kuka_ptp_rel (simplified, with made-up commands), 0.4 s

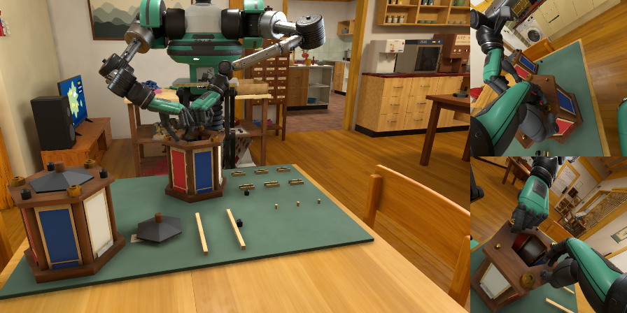R joints 50 21 -45 62 95 -81 -81, 503 -46 212, -4 24 -97, -20 95 25, 13, tips 16 33 124, 24 62 125, 6 62 125, -10 40 66, -21 39 60. L joints 85 40 -113 120 41 -41 50, 366 1 194, 1 1 -100, -62 79 0, 10, tips 20 -29 106, 17 -65 108, 7 -43 67, -9 -41 60, -21 -40 54. Torso joints 370. Base. Camera 1404 95 468, -94 2 -34, 2 100 0

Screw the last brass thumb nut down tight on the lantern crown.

R: PTP_REL {A1 0.00, A2 0.00, A3 -0.02, A4 0.06, A5 -0.03, A6 0.02, A7 0.06}
R: GRIP(27.6)
R: SET_thumb({thumb_x -0.3, thumb_y -1.4, thumb_z 0.3})
L: PTP_REL {A1 12.12, A2 -5.89, A3 -12.00, A4 -7.64, A5 41.71, A6 17.36, A7 -50.39}
L: GRIP(0.0)
L: SET_middle({middle_x 0.0, middle_y -0.5, middle_z -1.9})
L: SET_ring({ring_x -0.5, ring_y -0.4, ring_z -2.5})
L: SET_little({little_x -0.4, little_y -1.0, little_z -2.3})
